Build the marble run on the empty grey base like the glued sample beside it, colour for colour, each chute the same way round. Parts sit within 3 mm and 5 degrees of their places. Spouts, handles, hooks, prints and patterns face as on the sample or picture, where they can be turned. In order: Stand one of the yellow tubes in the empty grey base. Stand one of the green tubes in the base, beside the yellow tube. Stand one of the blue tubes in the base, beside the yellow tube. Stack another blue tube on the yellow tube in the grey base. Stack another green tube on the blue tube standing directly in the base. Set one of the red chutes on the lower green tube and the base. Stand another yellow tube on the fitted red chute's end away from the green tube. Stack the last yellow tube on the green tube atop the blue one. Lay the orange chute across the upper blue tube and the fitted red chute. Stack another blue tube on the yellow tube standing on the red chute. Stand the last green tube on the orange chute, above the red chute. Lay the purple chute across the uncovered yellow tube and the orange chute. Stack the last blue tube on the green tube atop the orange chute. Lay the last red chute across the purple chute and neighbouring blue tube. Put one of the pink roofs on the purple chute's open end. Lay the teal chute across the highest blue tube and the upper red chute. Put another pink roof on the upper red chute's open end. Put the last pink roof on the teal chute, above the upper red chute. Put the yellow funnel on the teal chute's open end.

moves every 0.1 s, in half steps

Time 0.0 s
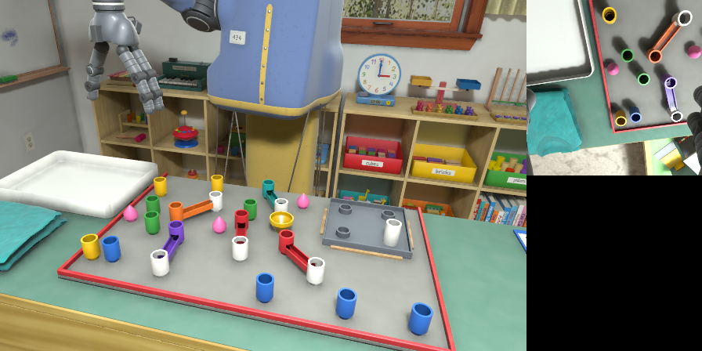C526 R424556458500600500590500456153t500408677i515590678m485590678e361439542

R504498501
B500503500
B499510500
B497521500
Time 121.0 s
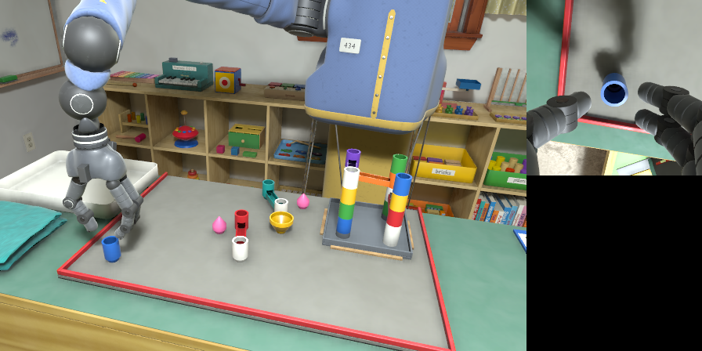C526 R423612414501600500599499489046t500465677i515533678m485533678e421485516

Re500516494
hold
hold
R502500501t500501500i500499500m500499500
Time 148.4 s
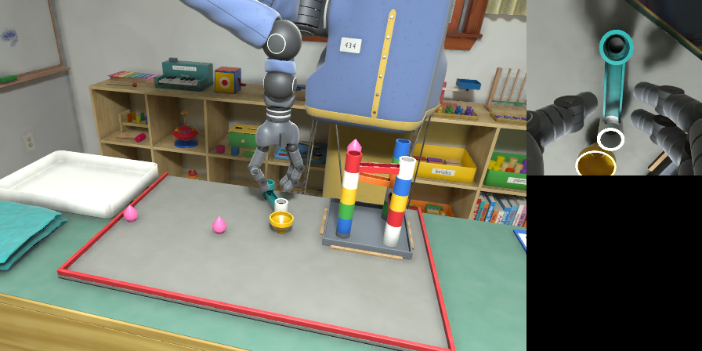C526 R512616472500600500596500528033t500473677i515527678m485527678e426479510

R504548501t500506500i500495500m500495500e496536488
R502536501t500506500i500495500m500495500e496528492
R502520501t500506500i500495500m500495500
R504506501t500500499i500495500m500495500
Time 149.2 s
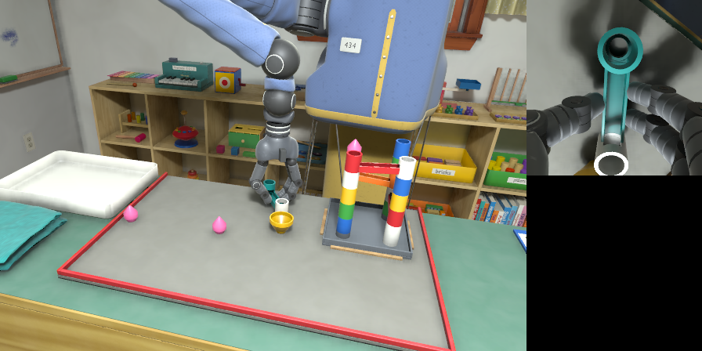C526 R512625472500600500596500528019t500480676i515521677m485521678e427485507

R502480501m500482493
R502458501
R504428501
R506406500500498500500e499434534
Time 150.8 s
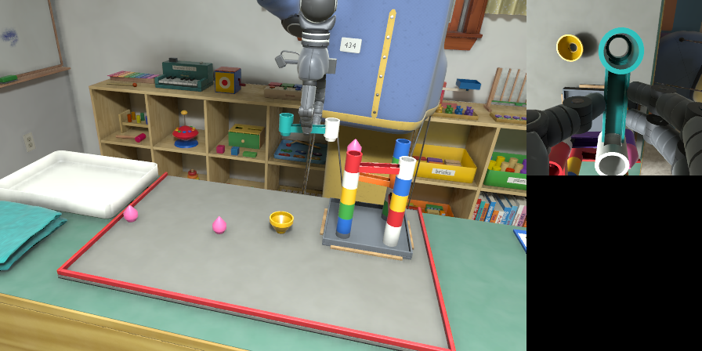C526 R532570465500600502520498598018t500481676i515521677m485521678e444443513

R570476476500434500500e554478460
R570476476500434500500e556478462
R572476474500436500500e557478463
R572478476500436500500e559478465
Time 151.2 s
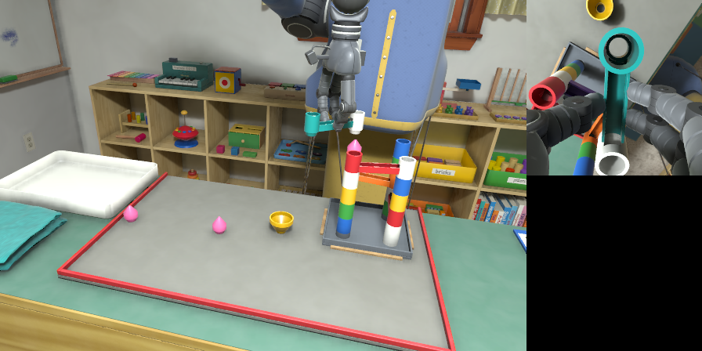C526 R544566460499600502478498597018t500481676i515521677m485521678e458437504

R570476476500434500500e557478469
R570476476500434500500e559478472
R572474476500434500500e562478473
R572476476500434500500e564478476
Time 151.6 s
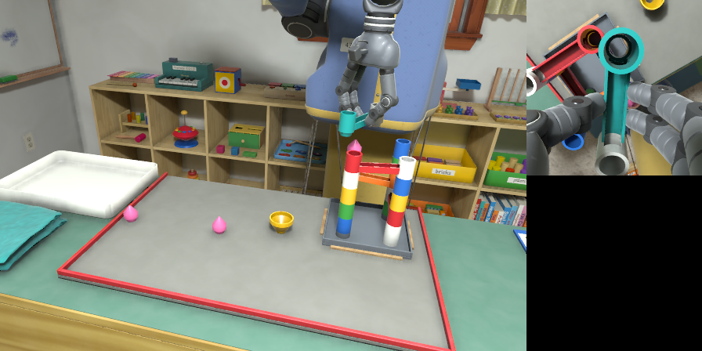C526 R561561454498600502430497572018t500481676i515521677m485521678e472432497

R572478476500436500500e565478478
R572482474500438500500e567480479
R577494474500446500500e570490469
R577510474500458500500e568504462
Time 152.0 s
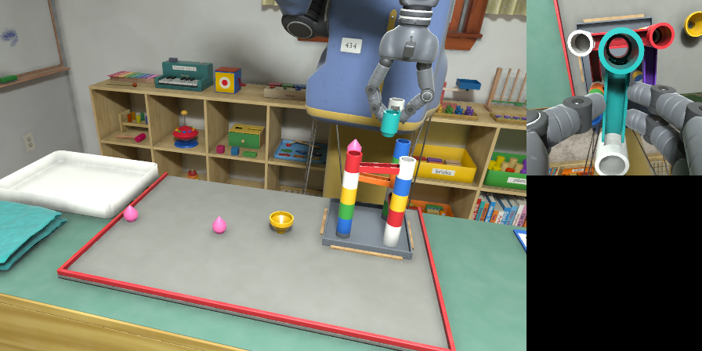C526 R576558448497600501406497534018t500481676i515521677m485521678e488427491

R555526481500476500500e544516465
R523534493e516522474
R504522499499500497500e496516486
hold
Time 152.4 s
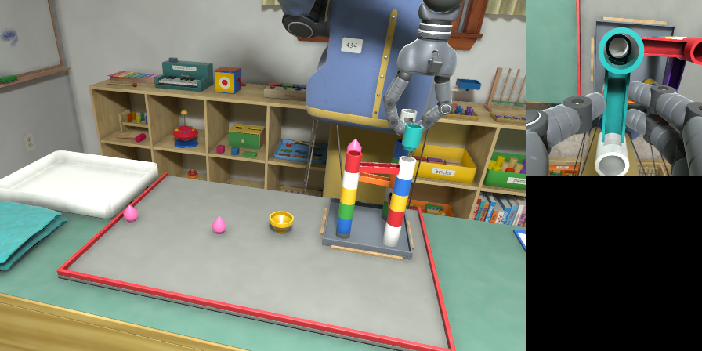C526 R583564445497600501403497524018t500481676i515521677m485521678e495430486

R501498503
hold
R504500501
R504506499
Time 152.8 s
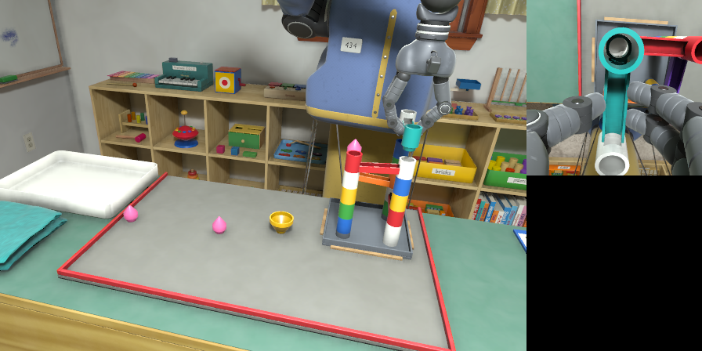C526 R583564445498600501403498524018t500481676i515521677m485521678e494430486

R504512499
R504514501
R504516501
R504516501499500497500
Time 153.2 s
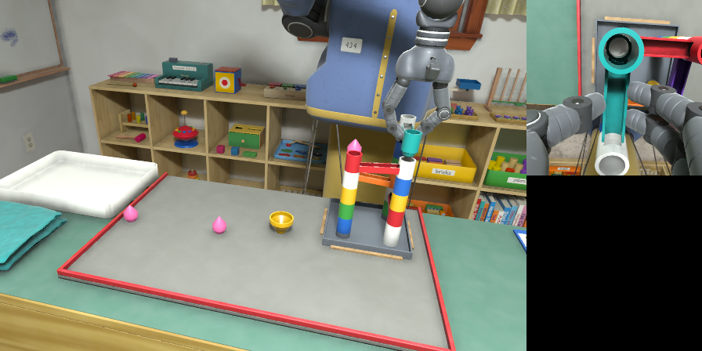C526 R583567445498600501403498524018t500481676i515521677m485521678e495432484

R504516501t500524490i500481493m500481493
R501516503500500500500
R503520503
R504522501
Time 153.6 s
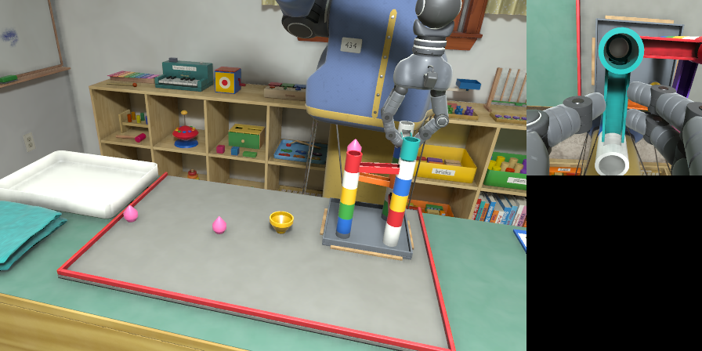C526 R583571445499600501403498524018t500481676i515521678m485521678e494435482

R504522501
R502518501
hold
hold
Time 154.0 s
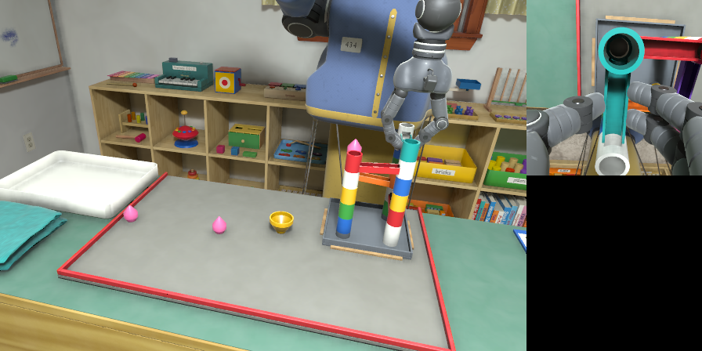C526 R583572445499600500403498524018t500481676i515521677m485521677e494436481

R502508501t500512495i500491497m500490497
R502498501t500499500i500499500m500499500
R502498501t500499500i500501500m500501500
Rt500498500i500502500m500502500
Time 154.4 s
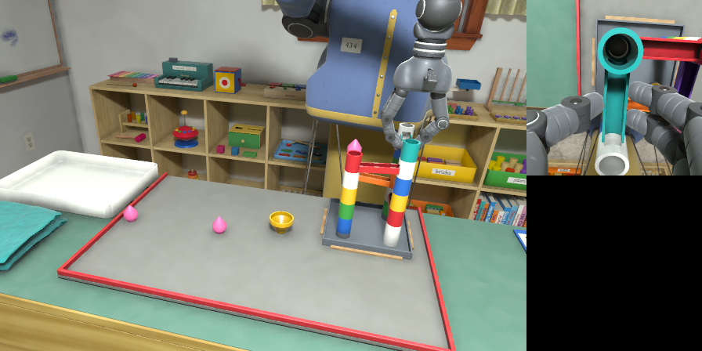C526 R583572445498600501403498524021t500479676i515522678m485522678e494436482

R503498503t500497500i500504500m500504500
Rt500491500i500508500m500508500
Rt500490500i500508500m500508500
Ri500505500m500505500
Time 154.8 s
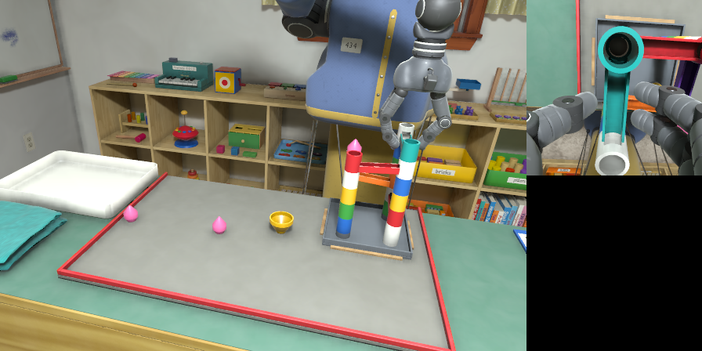C526 R583571445499600501403498524038t500470676i515530678m485530678e494436482

R502496501t500496500i500503500m500503500
R502480501t500495500i500504500m500504500
R498460499
R478442501500502500500e479466537
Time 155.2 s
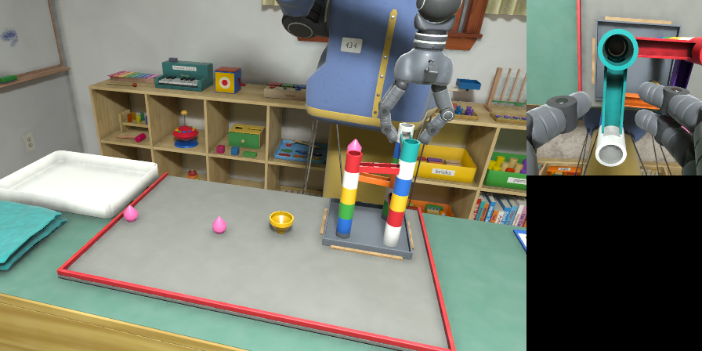C526 R582566445499600501403498524047t500465676i515534678m485534678e493434484

R451438500500506500500
R422462498500514500500
R399494497500522500500
R391518496500528500500
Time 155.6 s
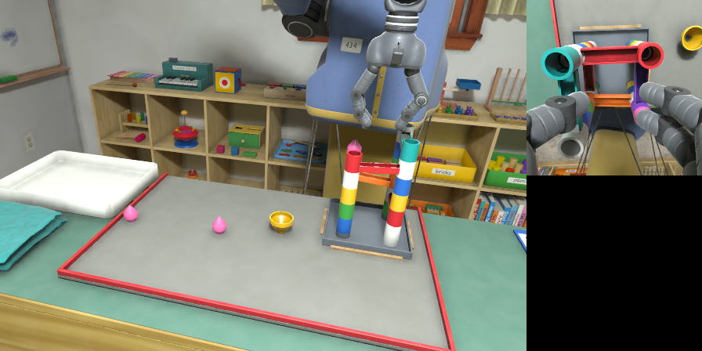C526 R564561445499600500407499536048t500464676i515534678m485534678e480430493

R391526496500532500500e419526533
R393526497501534503500e422524534
R393526497499534502500e424528535
R393526497499532502500e424530537
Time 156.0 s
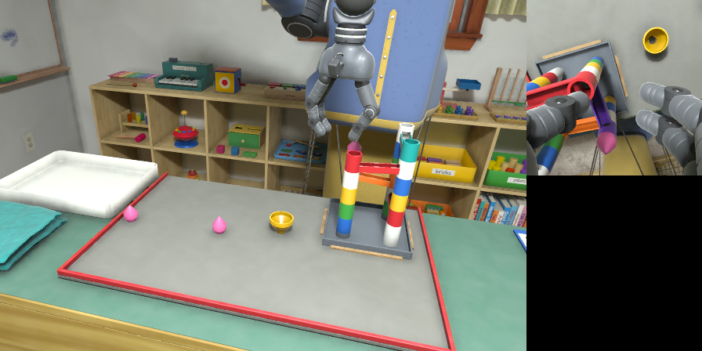C526 R541567444500600501418499558048t500464676i515534678m485534678e462435501

R393526497500532500500e427532540
R393526497499534502500e429532541
R393526497499534502500e432532542
R393526497499532502500e436532543
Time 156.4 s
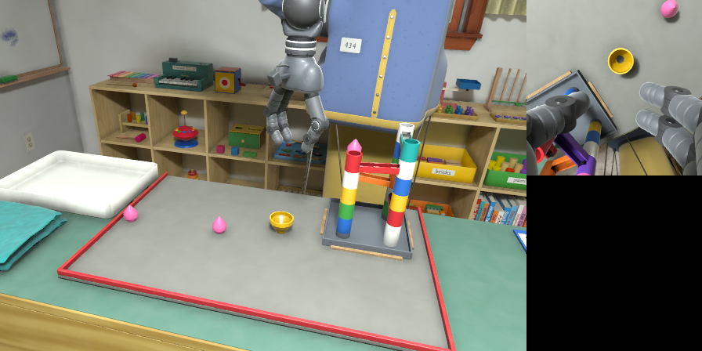C526 R517573443501600501435500576048t500464676i515534678m485534678e447442511

R393526497499532502500e438534544
R393526497499532502500e442534544
R395528497499532502500e445534542
R401538497499534502500e450542533
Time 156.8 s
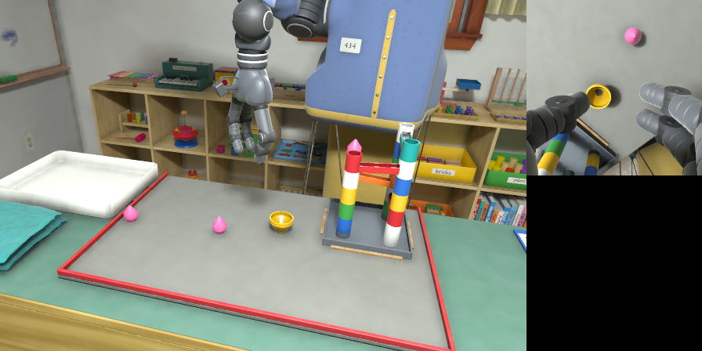C526 R494579443501600501454500589048t500464676i515534678m485534678e435449520

R410554496499534502500e454548524
R429576498499530502500e461558508
R448592499497526501500e470562496
R470600500497516501500e476568483
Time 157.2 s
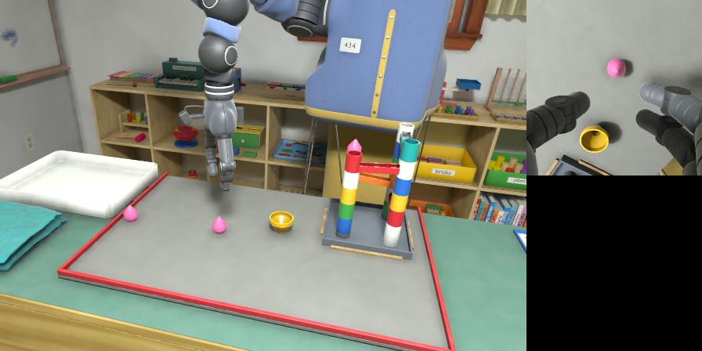C526 R480597442501600500474500597048t500464676i515534678m485534678e427460523

R485596499499508502500e480568478
R497576501e481570481
R502552501e478568490
R504524501e484546497
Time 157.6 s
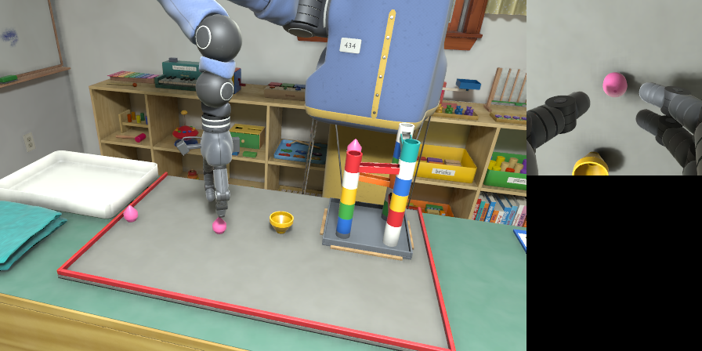C526 R478612442501600501476499597048t500464676i515534678m485534678e423473519

hold
R504496501
hold
hold
hold
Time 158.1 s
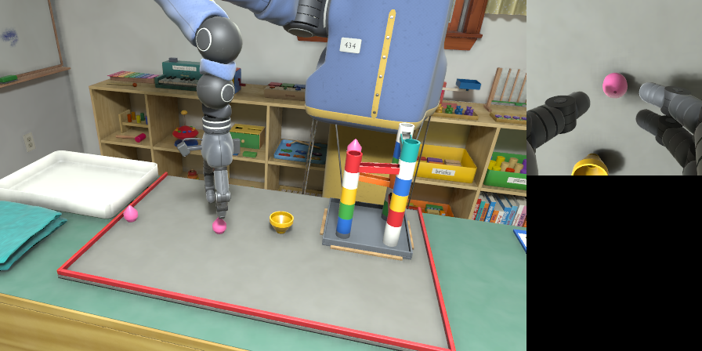C526 R478612442500600500476500597048t500464676i515534678m485534678e422475519

R502518501t500504500i500496500m500495500
R502540501
R502556501t500504500i500496500
R502554501t500504500i500496500m500495500
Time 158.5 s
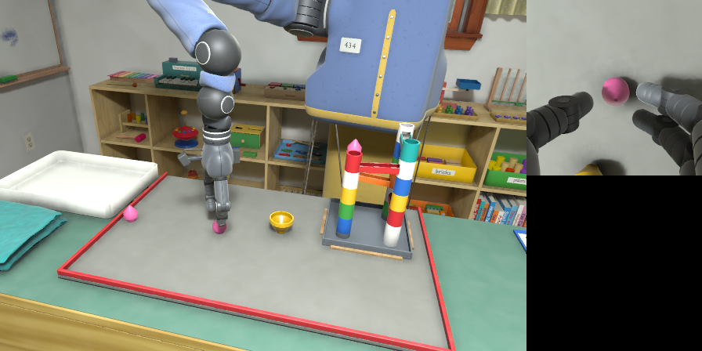C526 R478620442500600501476499597041t500468676i515531678m485530678e422480517

R503540503t500504500i500496500m500495500
R503524503t500504500i500496500
Rt500504500i500496500m500495500
R504502501t500504500i500496500m500495500
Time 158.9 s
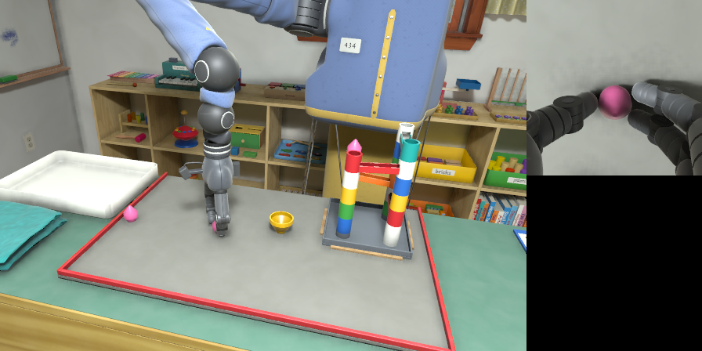C526 R478626442500600501476500597031t500472676i515526678m485525678e421485515

Rt500504500i500496500
R502498501t500504500i500496500m500495500
Rt500499500i500496500m500501500
Rt500508497i500494498m500493497
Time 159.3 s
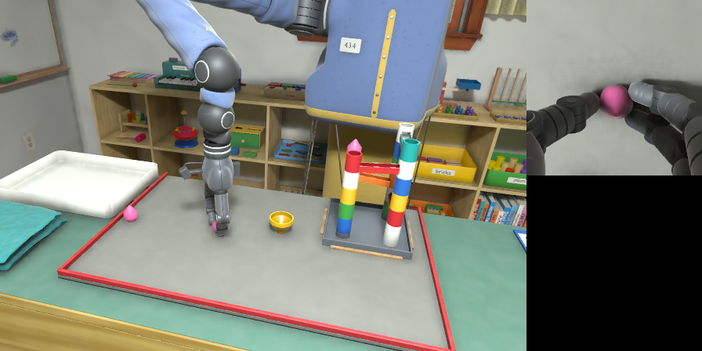C526 R478626442500600500476500597027t500474677i515523678m485523678e421485515

R504488501t500518493i500488496m500486495
R504470501t500523491i500485494m500483494e499482508
R519446500t500517494i500488496m500487496e507468505
R543428498m500486496e517458495
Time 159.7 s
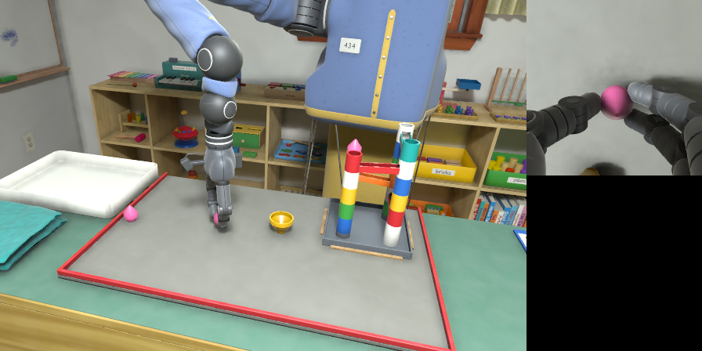C526 R481619442500600500476500597023t500476676i515522678m485521678e422481516

R567420496t500518493i500486495m500485495
R582420497t500519493m500484495
R588424497t500520492i500485494m500483494
R591426496t500523491i500483494m500481493e543454466
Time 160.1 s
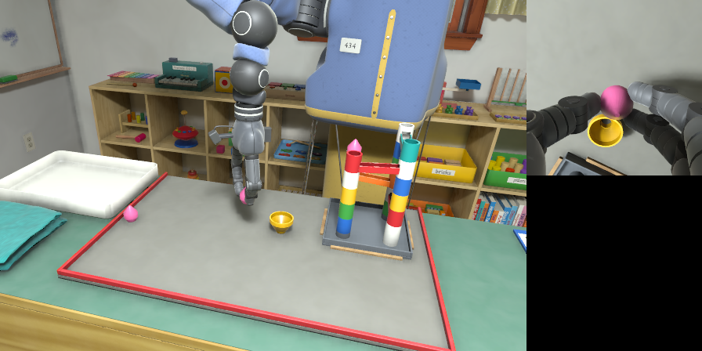C526 R497603441500600500476500597023t500476676i515522677m485521678e429471512

R591428496502500501500t500524490i500482493m500480492
R592426498
R592426498
R590426497
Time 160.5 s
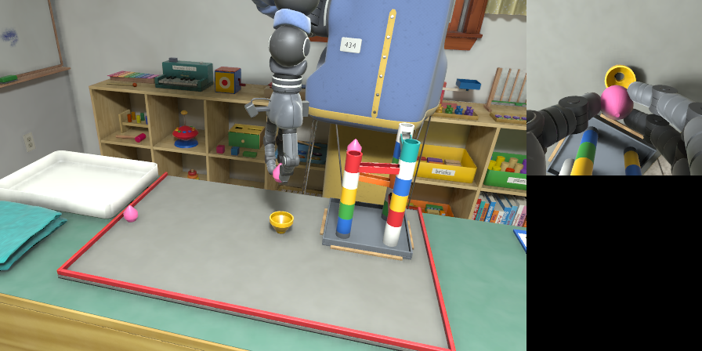C526 R516587440499600500476499597023t500477676i515522677m485521678e439461505

R591428496503500499500e555456470
R591428496
R592426496
R592428498502500501500
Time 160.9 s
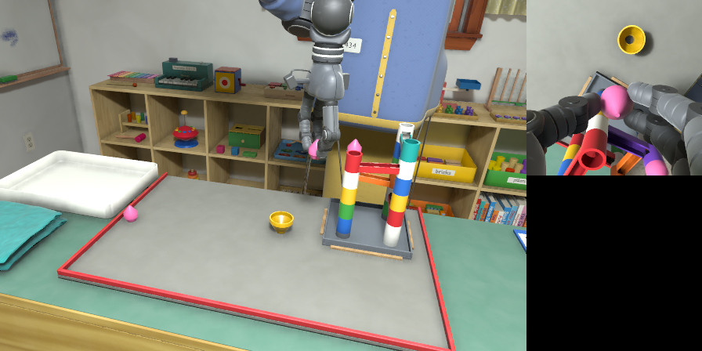C526 R535572439499600501476499597023t500477676i515522677m485521678e451451499

R590432497e562460475
R591438496e561464477
R575462497e548480477
R547500499
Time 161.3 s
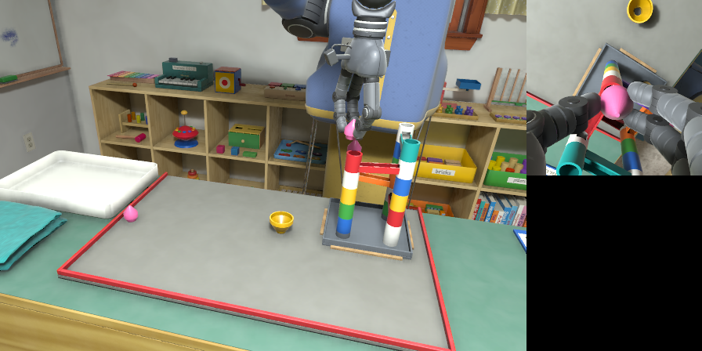C526 R551562438499600502476498597023t500477676i515522677m485521678e465443493

R521518501
R506512500
hold
hold
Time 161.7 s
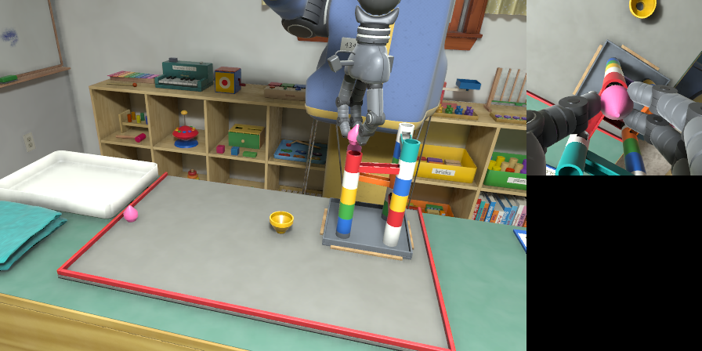C526 R552565438499600502476498597023t500477676i515522677m485521678e466444491

hold
hold
R504506499
R506514500
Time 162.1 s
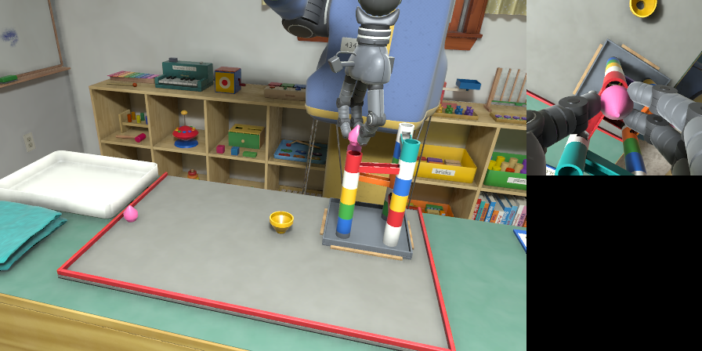C526 R553566438499600502476498597023t500477676i515522677m485521678e466445491

R506518502
R506518502
R504518501
R504516501
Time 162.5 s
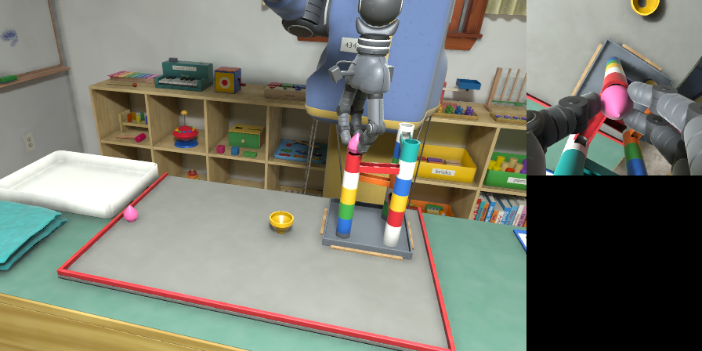C526 R553570438499600502476498597023t500477676i515522677m485521678e466447489

R504514501
R502516501
R502518501
R504518501
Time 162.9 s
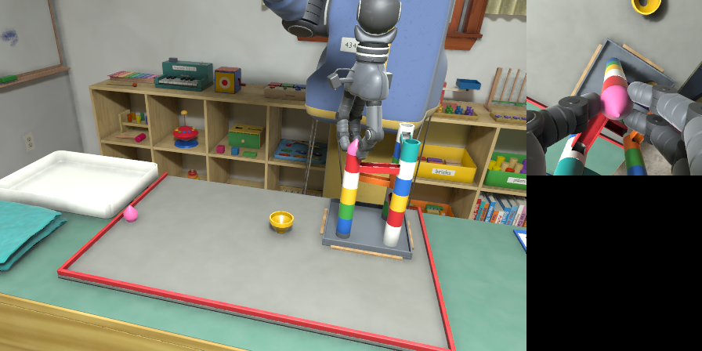C526 R553573438499600502476498597022t500477676i515522677m485521677e466450487

R504512501
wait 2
R504504501t500512496i500490497m500490497
R504498501t500499500i500499500m500499500
R504496501t500498500i500501500m500501500
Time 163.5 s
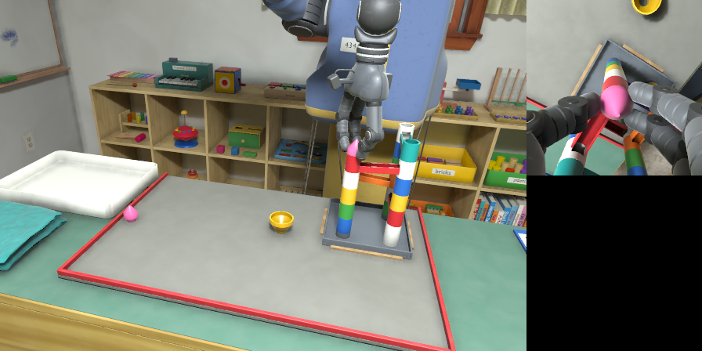C526 R553573438499600502476498597025t500475676i515523678m485522678e466450487

Rt500498500i500502500m500502500
Rt500497500i500504500m500503500
Rt500492500i500508500m500510500
Rt500490500i500511500m500512500
R501488503t500493500i500508500m500509500
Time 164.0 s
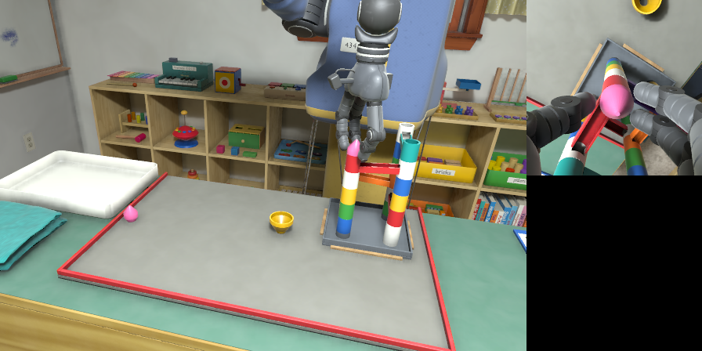C526 R553573438499600502476498597040t500468676i515531678m485530678e466450487

R501472503i500504500e502482511
R484464503t500499501
R449470506
R416490511500506500500
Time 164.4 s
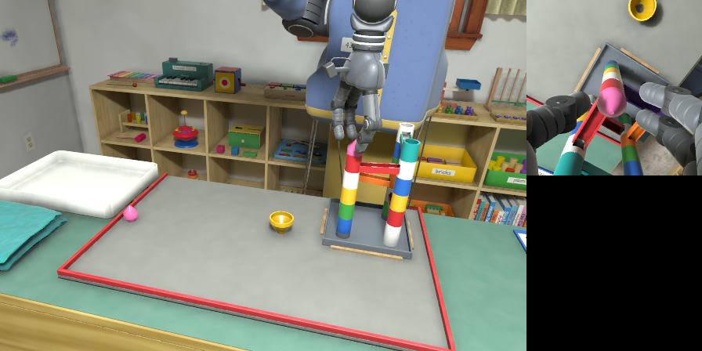C526 R548568439499600502476498597048t500464677i515535678m485534678e462446492

R399512511500512500500
R397528511500516500500e430524548
R397532511500516500500
R399530511499518502500
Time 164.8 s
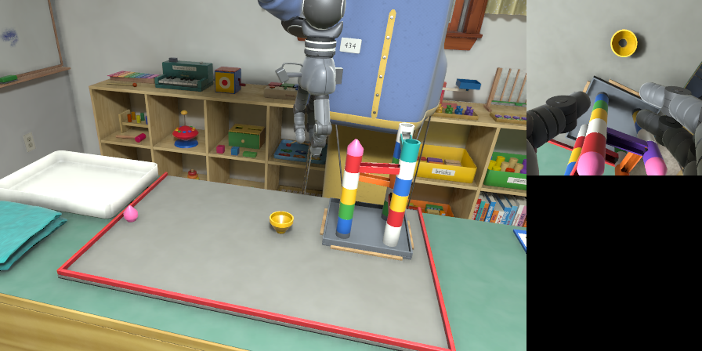C526 R526572441500600502486498599048t500464677i515535678m485534678e447450504

R398530513499518502500
R398532513499518502500e437530554
R396530513499518502500e443528554
R397530511499518502500e445530555
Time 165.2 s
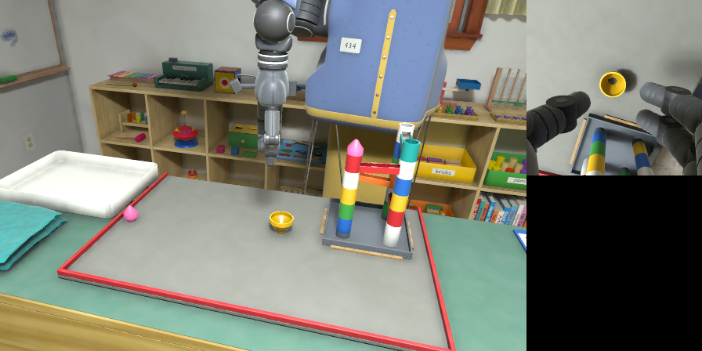C526 R504579444500600502499498600048t500464677i515535678m485534678e433457515

R397530511499518502500e445534555
R399530511499518502500e449534554
R396530513499518502500e453534556
R398532513499518502500e456534554
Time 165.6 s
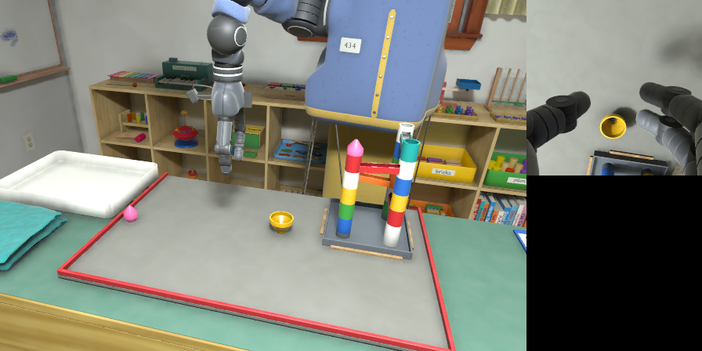C526 R481587446500600501513499599048t500464677i515535678m485534678e422463527

R398530513499518502500e458534553
R397530511499520502500e461536550
R397530511499520502500e466532550
R399530511499518502500e468530548
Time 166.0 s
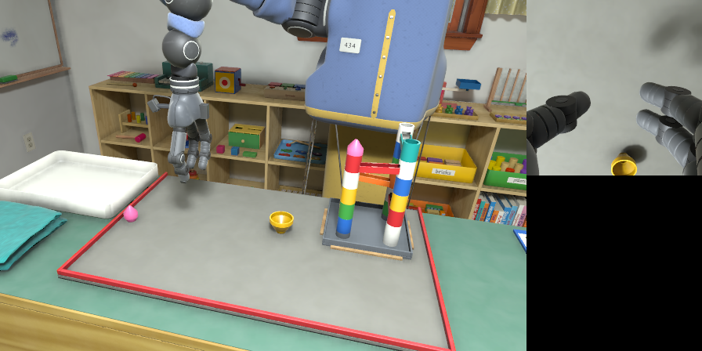C526 R459594449501600501526499596048t500464677i515535678m485534678e414470539

R399528511497518501500e472532545
R396530513499518502500e475530540
R396532513499518504500
R402536513499514504500
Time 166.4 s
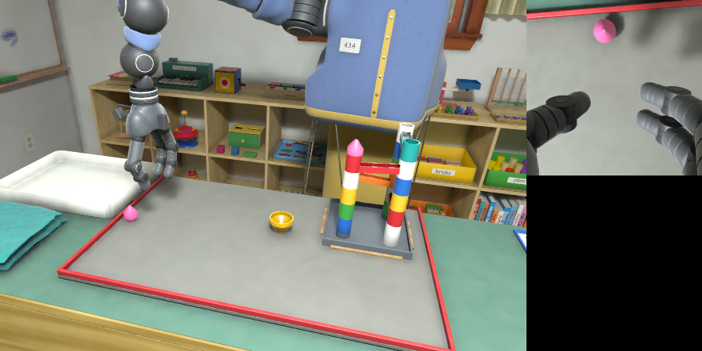C526 R437601451501600501539499592048t500464677i515535678m485534678e409476548

R411540511499510502500
R432542508499506502500
R463540504
R487528502e498516495
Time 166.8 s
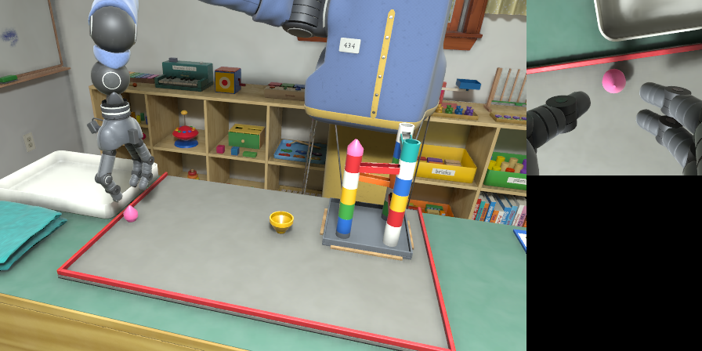C526 R422610453501600501543499590048t500464677i515535678m485534678e406483551

R500510500e499506496
Re499506497
hold
hold
